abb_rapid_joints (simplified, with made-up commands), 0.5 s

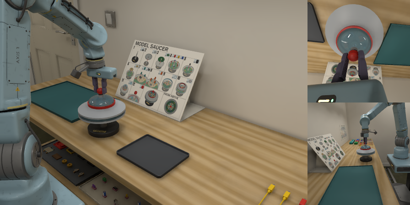R joints -46 14 -29 115 -8 62 -25, 439 149 173, 0 1 -100, -35 94 0, 24. Torso joints 430. Base. Camera -133 -666 552, 67 62 -41, 68 -74 0
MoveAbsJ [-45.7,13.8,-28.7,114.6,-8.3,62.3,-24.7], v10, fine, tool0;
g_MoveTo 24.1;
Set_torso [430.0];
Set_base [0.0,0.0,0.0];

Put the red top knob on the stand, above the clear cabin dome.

MoveAbsJ [-56.1,18.0,-43.4,113.0,-2.2,63.8,28.9], v150, fine, tool0;
g_MoveTo 0.0;
